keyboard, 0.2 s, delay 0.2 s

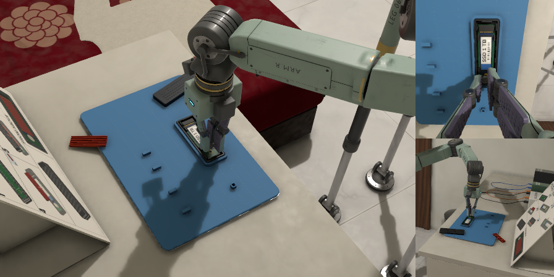R 32 820 699, 0 100 -1, 85 1 53, 9. Camera 1628, 3 76 65, 100 -3 0

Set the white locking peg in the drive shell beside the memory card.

> f2 x2
